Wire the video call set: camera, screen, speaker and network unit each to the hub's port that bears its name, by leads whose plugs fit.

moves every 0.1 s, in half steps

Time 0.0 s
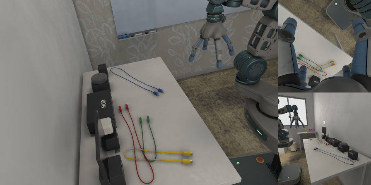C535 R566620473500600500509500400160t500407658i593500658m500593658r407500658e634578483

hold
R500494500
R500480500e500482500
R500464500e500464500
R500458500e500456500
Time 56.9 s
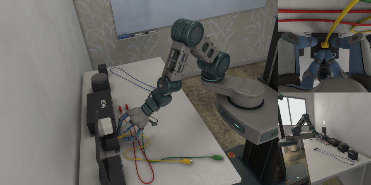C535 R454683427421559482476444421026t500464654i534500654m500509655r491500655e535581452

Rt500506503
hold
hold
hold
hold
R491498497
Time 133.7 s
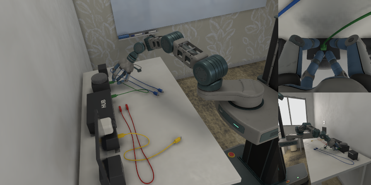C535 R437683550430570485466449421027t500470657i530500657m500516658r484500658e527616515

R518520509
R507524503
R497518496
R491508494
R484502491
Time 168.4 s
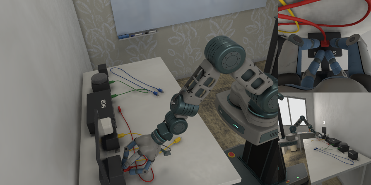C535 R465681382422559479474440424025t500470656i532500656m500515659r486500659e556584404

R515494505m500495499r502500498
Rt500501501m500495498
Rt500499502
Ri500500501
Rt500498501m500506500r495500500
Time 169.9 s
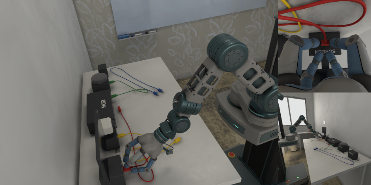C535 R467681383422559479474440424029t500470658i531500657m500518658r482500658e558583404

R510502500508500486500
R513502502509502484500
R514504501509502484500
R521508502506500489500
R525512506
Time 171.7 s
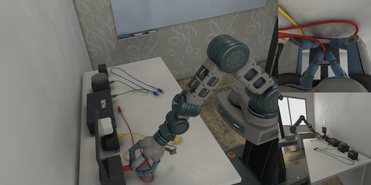C535 R471687383431571484467450420024t500470658i531500657m500513654r487500654e557583402

R489478504t500505500i490500500m500507504r493500504
R502454514
R511420528t500505500i495500500r494500503
R526408542500502500500t500505500i496500500
R530414568500508498500t500501500i499500500m500499500r501500500
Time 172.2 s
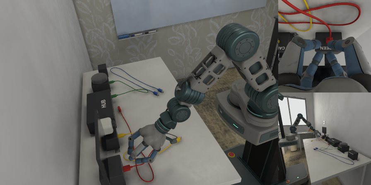C535 R473675387430569484467449421026t500475658i523500658m500519658r481500657e567574407

R530438590499516496500t500514493i477500489m500477488r522500488
R518462609501522496500t500502499i498500499m500498499r502500499
R499480616501528494500t500501501i502500501m500505501r494500501
R481494619501534494500r490500504
R471502619501536494500
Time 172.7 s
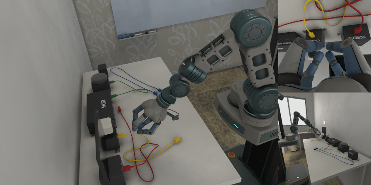C535 R477663413431572497451450428017t500480657i518500656m500516656r483500656e575569414

R466508616501538494500i502500501m500503501
R462512615499538494500
R457516611499536494500e441522523
R454524608499534494500
R451534600499532494500
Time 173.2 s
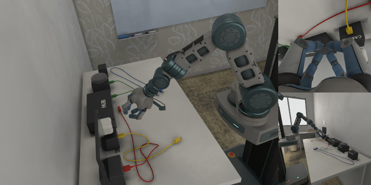C535 R466667447439576521426454451021t500480657i520500657m500520657r480500657e560573420

R446546595499526496500
R453554576500518498500
R465554553500510500500
R478548526
R492540510
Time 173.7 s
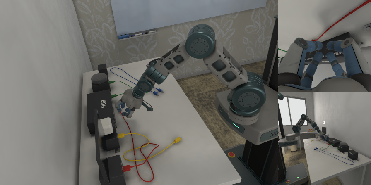C535 R455679465445578529418456464022t500480657i520500657m500520657r480500657e542582429

R500522500
hold
hold
hold
R496508487503500506500
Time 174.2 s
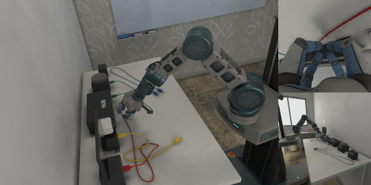C535 R455683466444578529418455463022t500480657i520500657m500520657r480500657e541583429

R492518477506500509500
R494526481506500511500
R499528492506500509500
R502524502
R500518500
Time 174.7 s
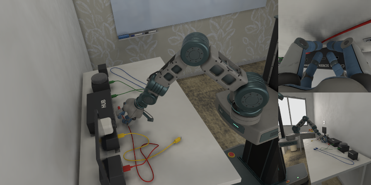C535 R454690462439572533422451461022t500480657i520500657m500520657r480500657e538587427

R500510500
R500506500
R506502501
R513502502
R523502504t500499500
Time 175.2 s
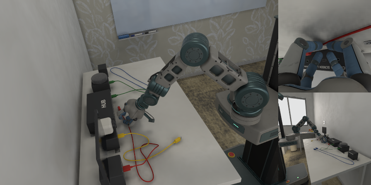C535 R456691463439572533422451461021t500480657i520500657m500520657r480500657e538588427

R536502508
R547500512e529492505
R553500513t500498501
R557500512i502500501
R557502514
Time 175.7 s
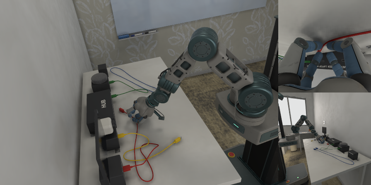C535 R469691466439572533422451461022t500480657i520500657m500520657r480500657e545585429

R559502514i501500500
R561502511
R555502512i501500501
R549502512
R538502509t500498501
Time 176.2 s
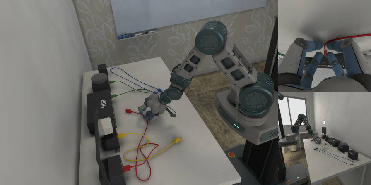C535 R483691469439572533422451461022t500480657i520500657m500520657r480500657e553580432

R527500505
R511490504
R498478502
R489472506500502500500t500501500
R481470509500504502500i500500499
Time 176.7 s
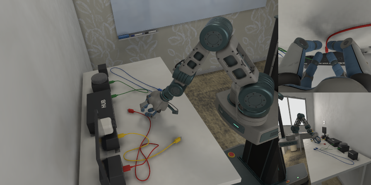C535 R484686470439572533421451462023t500479658i521500658m500520657r480500657e557578431

R469468518500506502500
R458466526502506502500
R449476532503508504500
R445486530503508504500
R448494528500506502500
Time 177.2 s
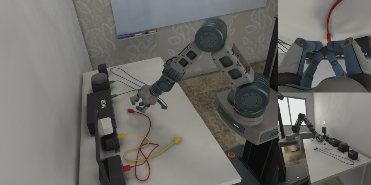C535 R472680477440570538420450466022t500479658i521500657m500520657r480500657e553578431

R456496524500504502500
R469498520
R480498512
R489500504
hold
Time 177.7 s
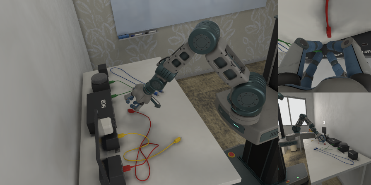C535 R466680481440570539420449467022t500479658i521500657m500520657r480500657e547580433

hold
hold
R495506497500496500500t500504499i496500500m500496500r504500500
R488514492500490500500t500504498i497500498m500496498r504500498
R484518489500486500500t500503500i497500500m500497500r503500500
R484516489500486502500t500502499i498500499m500497499r503500499
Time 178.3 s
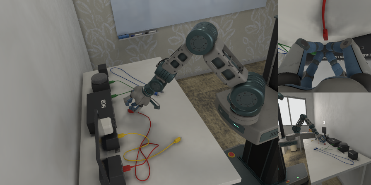C535 R463683479437570534423449462015t500483657i518500656m500517657r483500657e546582435

R488516492500486502500t500504498i494500497m500494497r507500497
R493518495500486500500t500501500i501500500m500499500r501500500
R496516499500490500500t500502500i497500499m500497499r503500499
R500512500t500504498i494500498m500494497r506500497
R503506506t500499500i503500501m500502501r498500501e503506506
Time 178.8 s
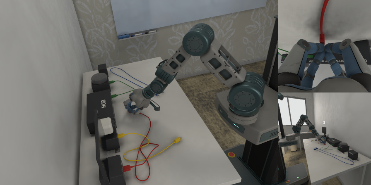C535 R461686478434569529426449455007t500486656i514500655m500513655r488500655e543584438

R506502511t500501500i499500500m500499500r502500500e509506504
R507502515t500497502i504500502m500503502r497500502e502504510
R507504515t500501500i497500499m500498499r503500499e498502513
R505506515t500497502i502500502m500503502r496500502e498500513
R507510517t500496502e502504512
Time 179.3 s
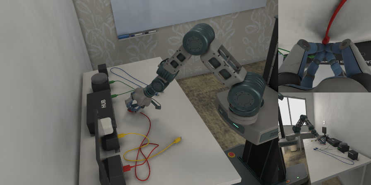C535 R463687481434569529427449455008t500486656i514500655m500514656r487500656e544585441

R506510513t500496502i503500503
R503508508502500498500i502500502
R500506500513500494500i503500502r499500500
R497502494526500489500
R497500492534500486500t500501499i504500502
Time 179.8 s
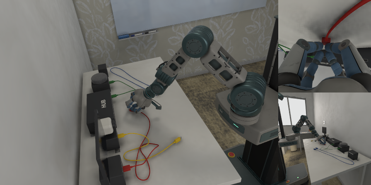C535 R464688483438569538424459449015t500482658i514500657m500516657r483500658e543586439

R497500492534502484500
R499500494523502490500i505500502
R500500498i506500502
hold
Ri506500502
R500502500t500505500i499500502m500495500r505500500
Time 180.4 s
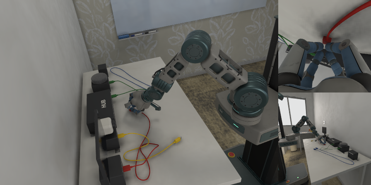C535 R463688482442567547422470445014t500483657i515500657m500516657r483500657e540588432

R502504500i497500501
R502508500i496500501m500495500r505500500
R502506502494500503500t500505500i495500500m500495500r505500500
R503504504485500507500t500505500i496500501m500494500r506500500
R503504506475500511500t500506499i496500500m500493499r506500499
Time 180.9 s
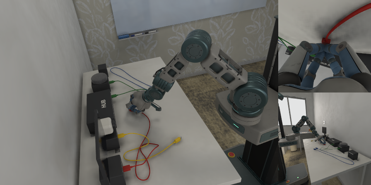C535 R464689482440567544423466447005t500488659i510500658m500512659r488500659e541587434

R501504508468500512500t500503499i497500499m500495498r505500498
R501504508464500515500t500508496i491500495m500489494r510500494
R501504508466500514500t500510495i486500493m500484491r515500492
R501504504479498510500t500511494i485500491m500483490r516500491
Ri485500492m500483491
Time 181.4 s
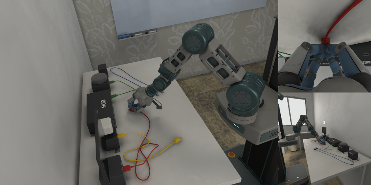C535 R464689483433569526427445459002t500490658i509500658m500511659r490500658e544585445

hold
R500502500498500500500m500484491
R500502500
R500502498500500498500t500510495r515500492
R499498492508504497500t500503497i493500495m500492494r507500495
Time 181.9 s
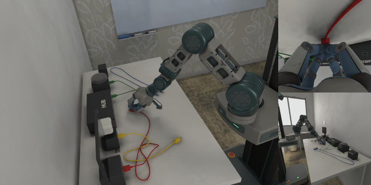C535 R464689483432569525428445459001t500490658i509500658m500511659r490500658e544585445

R498496486515506493500t500491499i508500498m500506497r493500498
R495496485522506488500t500483499i518500499m500516498r483500499
R492498489530504484500t500484500i518500500m500516500r483500500
R492500491534502484500t500487501
R492502489534500484500t500491501i505500500
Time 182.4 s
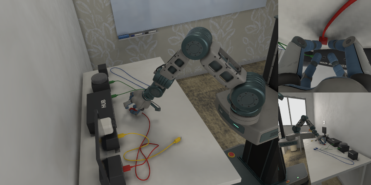C535 R463688481440569540422460452028t500477656i525500657m500524657r475500657e541586434

R493502493528500487500t500492502m500502500r498500500
R493502495519500491500
R498500502506502497500
R504500509493502505500t500502500
R506500511483500509500t500504499
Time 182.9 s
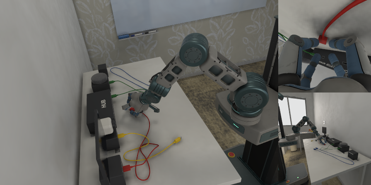C535 R463688481444566550419472448040t500469658i527500657m500528658r472500658e538588430

R508502509479500510500
R505504507476500512500t500502500
R506506509474500513500
R506506509474498513500
R503504506479498510500
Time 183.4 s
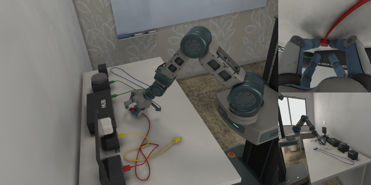C535 R464689482438569538423455455037t500472658i527500657m500528658r472500658e542586439

R503502504487500506500
hold
R500500500
hold
Rt500505500i496500501m500495500r505500500
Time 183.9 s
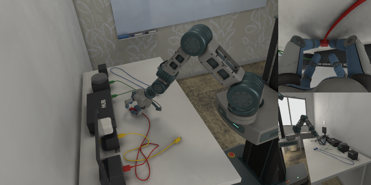C535 R464690483435569532425449459036t500472658i528500657m500528658r472500658e542585442

R500502500i496500500
Rt500501500i501500500m500495500r505500500
R500502500t500499499i501500499m500495500r505500500
Rm500495500r505500500
R500502500m500495500r505500500
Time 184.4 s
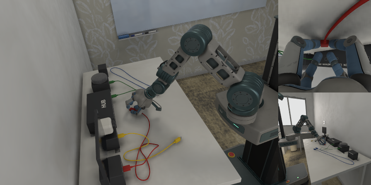C535 R464690483435569532425449458028t500474657i527500657m500521658r479500658e542586442

Rm500495500r505500500
Rm500495500r505500500
Rm500495500r505500500
Rm500494500r505500500
Rm500494500r505500500
